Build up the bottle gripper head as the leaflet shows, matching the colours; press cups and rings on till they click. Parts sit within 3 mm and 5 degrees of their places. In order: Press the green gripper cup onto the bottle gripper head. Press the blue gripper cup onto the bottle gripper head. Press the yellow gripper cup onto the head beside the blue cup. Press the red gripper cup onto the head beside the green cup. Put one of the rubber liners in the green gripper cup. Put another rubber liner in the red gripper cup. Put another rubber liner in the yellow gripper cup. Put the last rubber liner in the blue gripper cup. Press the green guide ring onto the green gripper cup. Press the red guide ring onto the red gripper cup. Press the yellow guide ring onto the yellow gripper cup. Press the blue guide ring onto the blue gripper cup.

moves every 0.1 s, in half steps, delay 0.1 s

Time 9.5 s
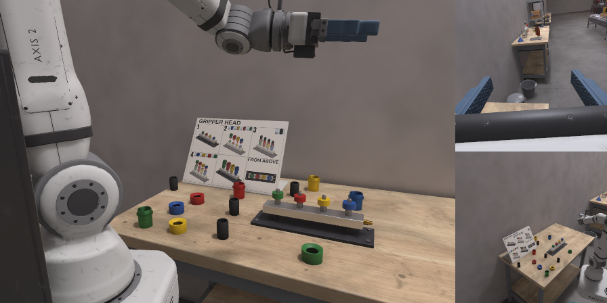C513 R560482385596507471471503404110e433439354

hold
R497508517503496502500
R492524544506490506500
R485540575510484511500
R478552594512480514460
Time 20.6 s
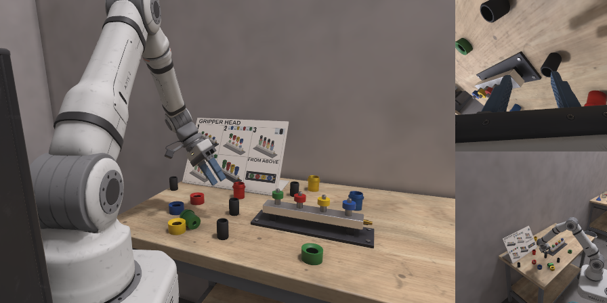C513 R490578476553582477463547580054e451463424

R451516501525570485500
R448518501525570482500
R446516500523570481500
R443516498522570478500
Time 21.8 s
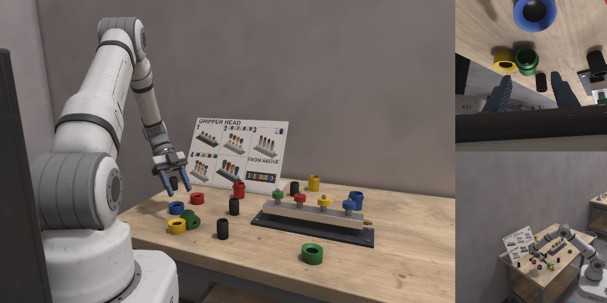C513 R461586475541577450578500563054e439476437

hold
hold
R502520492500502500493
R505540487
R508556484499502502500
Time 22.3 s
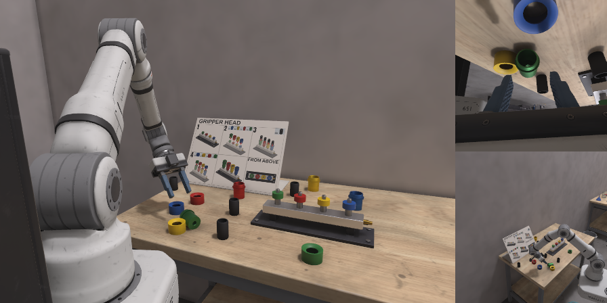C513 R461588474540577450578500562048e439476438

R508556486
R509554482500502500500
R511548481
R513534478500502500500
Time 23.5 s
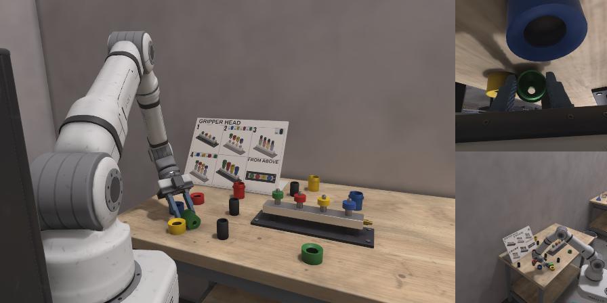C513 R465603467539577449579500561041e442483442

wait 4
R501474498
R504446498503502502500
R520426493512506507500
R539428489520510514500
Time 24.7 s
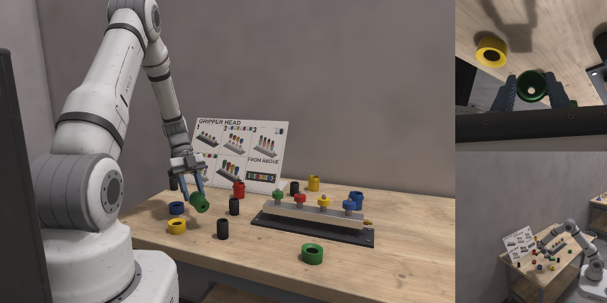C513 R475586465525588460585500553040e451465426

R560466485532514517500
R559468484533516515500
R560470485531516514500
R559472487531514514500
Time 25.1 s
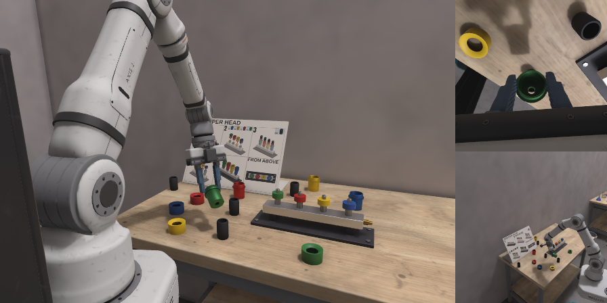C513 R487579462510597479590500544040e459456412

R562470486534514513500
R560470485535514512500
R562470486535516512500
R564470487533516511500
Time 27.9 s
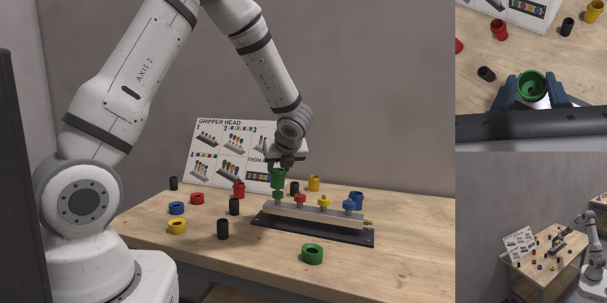C513 R535566468495571570600500508040e487456391

R500528500
R498530499
R498524499
R499528502499500502500
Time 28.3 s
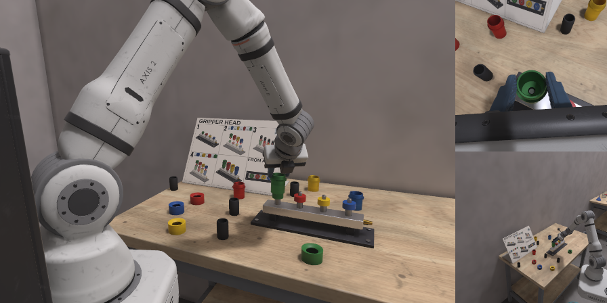C513 R535570468495571571600499507040e489457393

R501532503
hold
R501528503
R501514503
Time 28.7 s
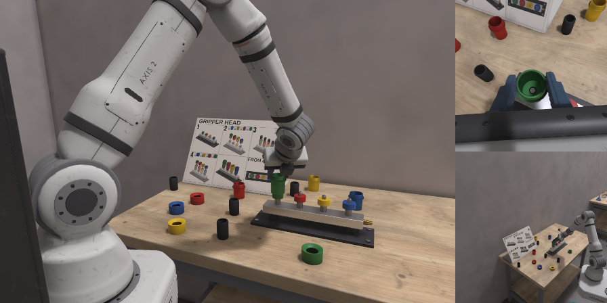C513 R535570468495569572600500507040e490458393

R501500503
R501496503
hold
hold
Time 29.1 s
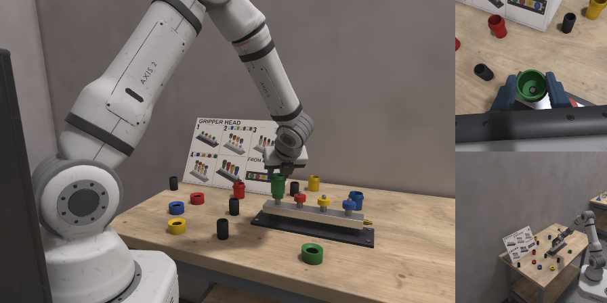C513 R535570468495571571600500507040e489458393

R501496503500500500511
hold
hold
hold
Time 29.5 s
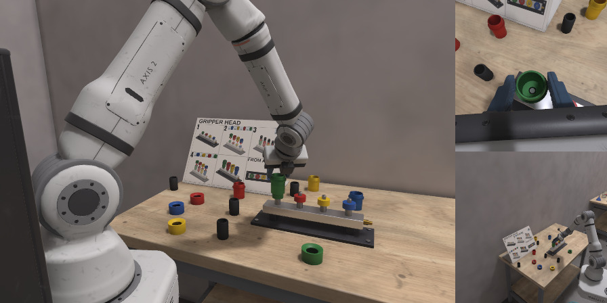C513 R535570468495571570600500507049e489457393

hold
hold
R512484503500502500500
R528472508500506500500
R558476516500514500500
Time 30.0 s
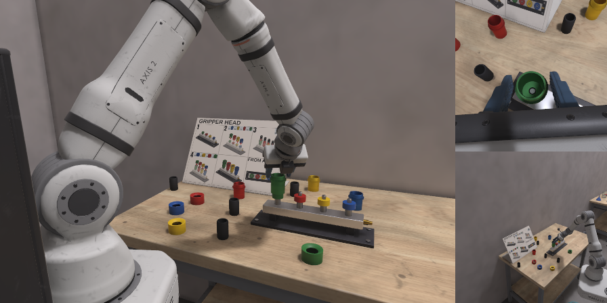C513 R536569469495571570600500507051e489457392

R589492523499522497500
R601516526498526499503
R601526526498526499500
R601534526500526500500
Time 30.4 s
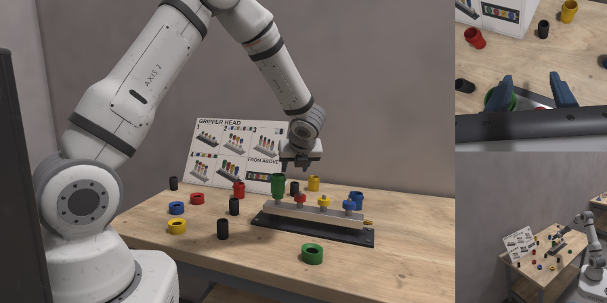C513 R550567473504572570600500495051e493461394

R601538526500524500500
R600540527498524499500
R599540525498524499500
R599542525500524500500
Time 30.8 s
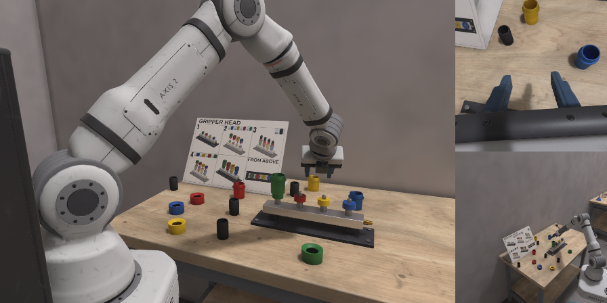C513 R571575478515572568598500478054e503471400

R599542525500524500500
R598540526498522499500
R595538524498522499500
R584534520500520500500
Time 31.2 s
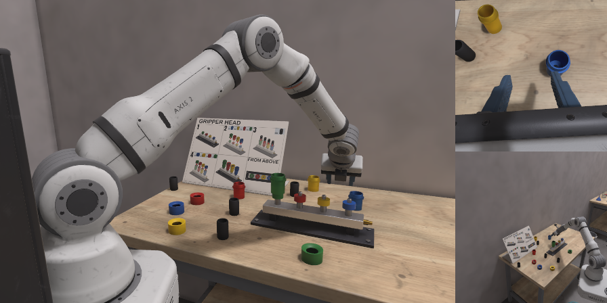C513 R590583483525573564593500463054e512485405

R563526515500514500500
R536514510501508498500
hold
hold
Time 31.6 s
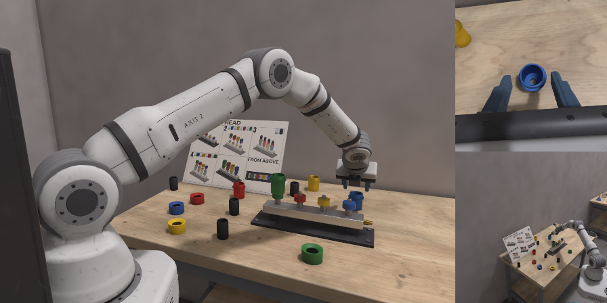C513 R603589487531573560589500454054e518497408

hold
hold
R504510512
R510520522
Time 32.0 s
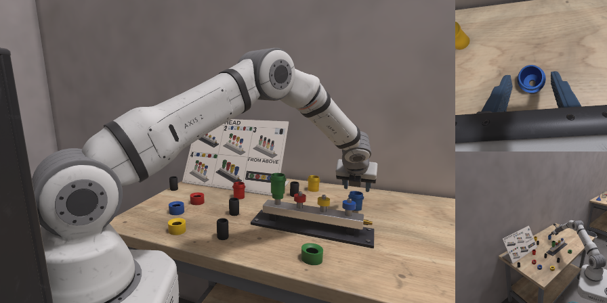C513 R604589487532573561589500454054e518497408

R509532524
R507530516
R503518507
hold
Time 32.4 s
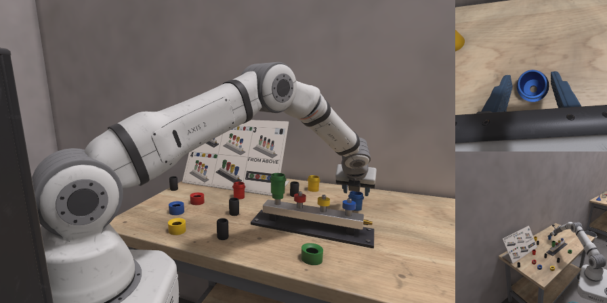C513 R605594491531573561589500454054e519504411

R500500500
R498498499500500500477
hold
R500500500
hold
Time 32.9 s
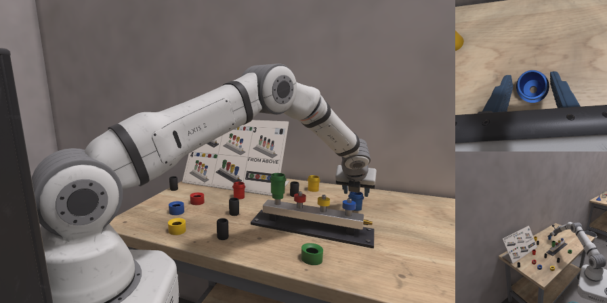C513 R605595491532573561589500454048e520505411

hold
hold
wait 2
R495480490500496500500
R486456477500492500500
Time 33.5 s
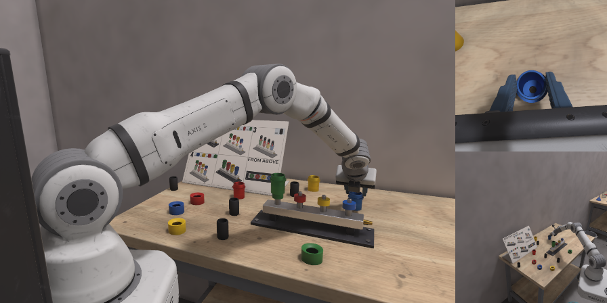C513 R605595491531573561589500454040e520505411

R476434458500484500500
R466432440500478500500
R459436429500474500500
R455440424499472502500
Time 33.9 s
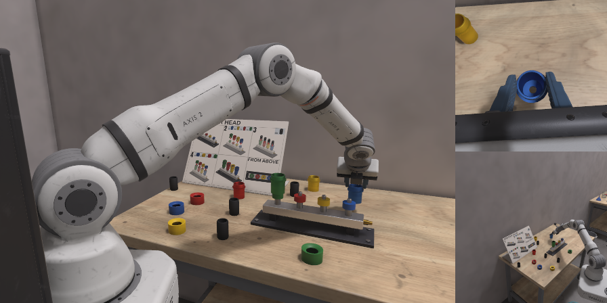C513 R601584484526573563593500462040e517493405

R453444423499470502500
R455448419497470501500
R453450418500470500500
R453452423500472500500
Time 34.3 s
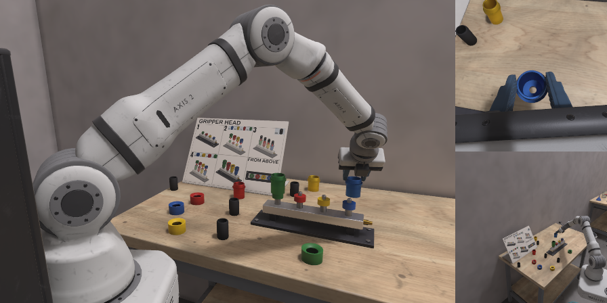C513 R592573468513573567598500481040e514480395

R460460434500476500500
R470468449499482502500
R482482471499488502500
hold
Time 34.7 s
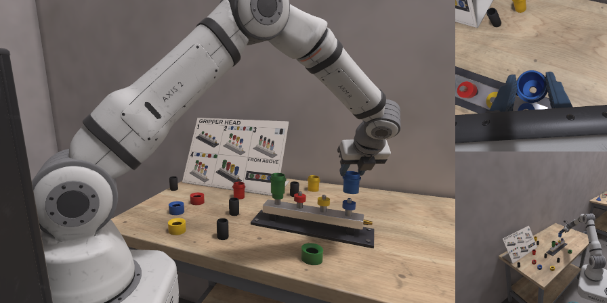C513 R584565455502573568600500497040e510471386

hold
hold
hold
R492502481
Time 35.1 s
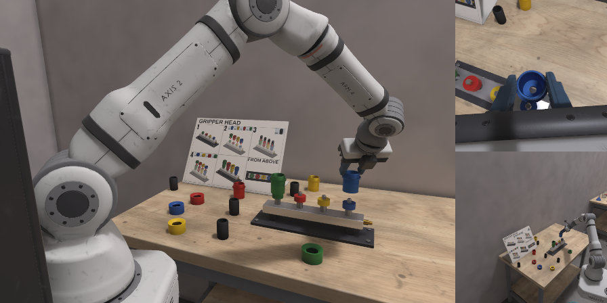C513 R584564453500573568600500500040e510471386

R486506466
R485506463
R489506472
R494508487
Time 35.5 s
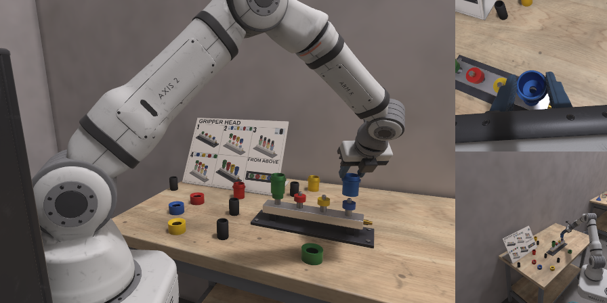C513 R581565448500573568600500499040e509469383

R499510495
R500518500
R500528500
R500528500
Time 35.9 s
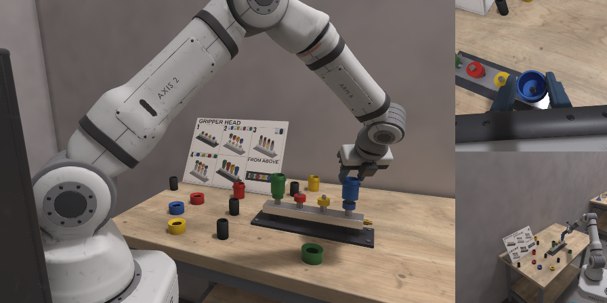C513 R581567447500573568600500499040e509469383

R501522498
R500524500
R502528501
hold
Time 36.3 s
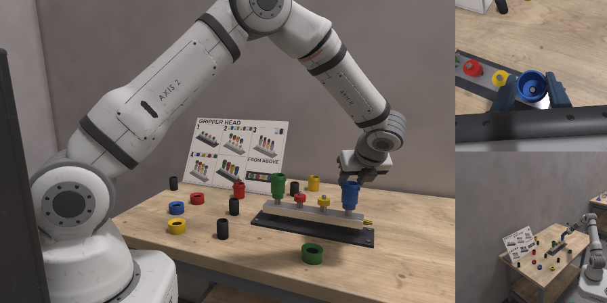C513 R581570447500572569600500500040e511471383

R500524500
R500512500
R500498500
R500496500
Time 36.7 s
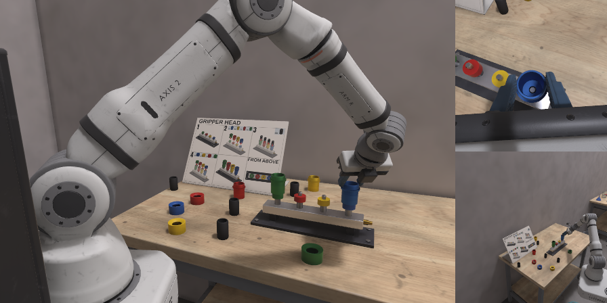C513 R581570447500572569600500500040e511471383

hold
hold
R500492500
hold
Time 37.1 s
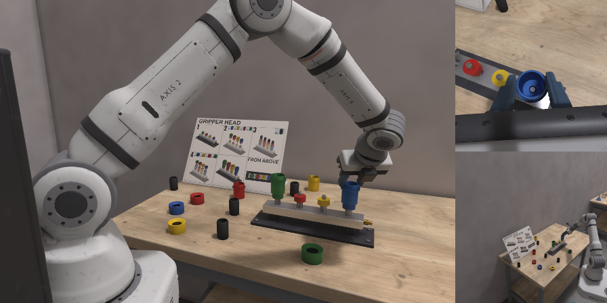C513 R581570447500573568600500500040e510471383

hold
R500492500500502500511
hold
hold
hold
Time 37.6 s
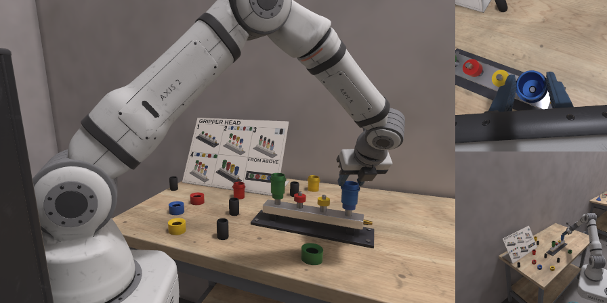C513 R581569447500574568600500499046e510470383

hold
hold
R500500500
hold
hold
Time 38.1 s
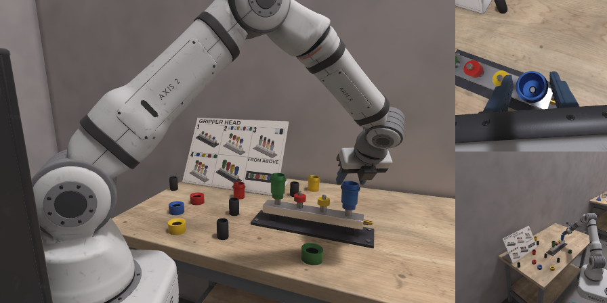C513 R581569447501573568600500499051e510470383

R499490518501502498500
R499482541503504499500
R498490573503508499500
R500506593502512501503
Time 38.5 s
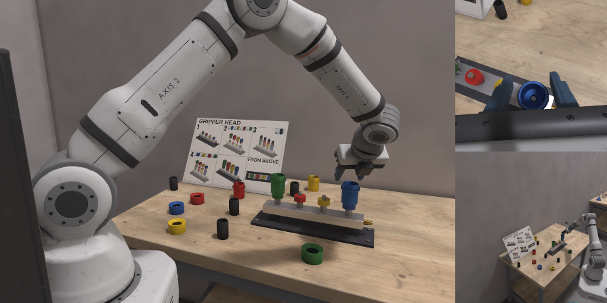C513 R581567452502573569600500497051e509470384

R499520607502514501500
R500524609503514499500
R499530607503516499500
R500530605504516498500
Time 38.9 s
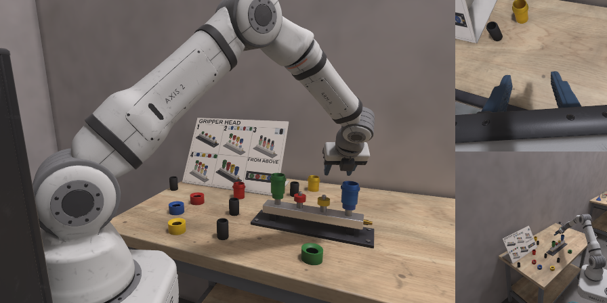C513 R580571473508572569599500488054e509474395

R500530605504518498500
R499532607503518499500
R499532607503518499500
R500532605504518498500
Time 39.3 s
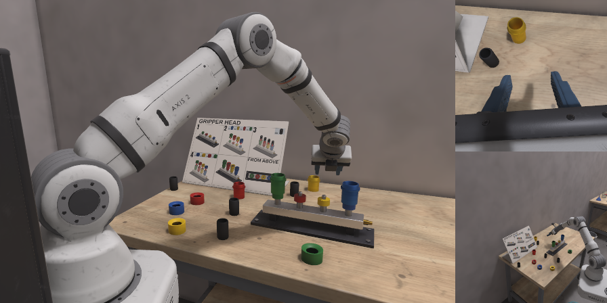C513 R580577494517571568597500476054e508482407

R500532605504518498500
R500532605504518498500
R500532605503518499500
R501530599503518499500
